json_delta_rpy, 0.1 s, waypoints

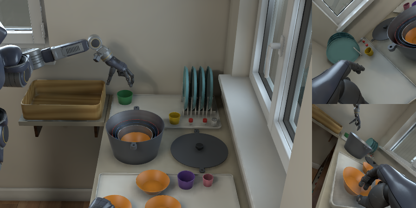R 427 -274 79, 19 39 -90, 39 81 43, 17, tips 15 31 125, 23 63 126, 6 63 126, -10 40 66, -22 39 60. L 503 500 191, -1 0 -100, -99 17 1, 96, tips 15 10 124, 24 -104 125, 6 -104 125, -10 -40 66, -22 -39 59. Base. Camera 503 -1396 1206, 8 85 -51, 100 -9 1

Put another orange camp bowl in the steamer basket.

{"right": {"position": {"x": 4.2, "y": 7.0, "z": -16.4}, "thumb": {"thumb_x": 0.1, "thumb_y": -0.1, "thumb_z": 0.0}, "middle": {"middle_x": 0.0, "middle_y": 0.1, "middle_z": 0.0}, "ring": {"ring_x": -0.1, "ring_y": 0.7, "ring_z": -1.5}, "little": {"little_x": 0.0, "little_y": 1.1, "little_z": -1.4}}, "left": {"position": {"x": -0.3, "y": 0.6, "z": 0.2}, "thumb": {"thumb_x": 0.0, "thumb_y": 0.0, "thumb_z": 0.2}, "index": {"index_x": -0.1, "index_y": 0.0, "index_z": 0.0}, "middle": {"middle_x": 0.0, "middle_y": -0.2, "middle_z": 0.0}, "ring": {"ring_x": 0.0, "ring_y": 0.0, "ring_z": 0.1}, "little": {"little_x": 0.2, "little_y": -0.4, "little_z": -0.8}}}
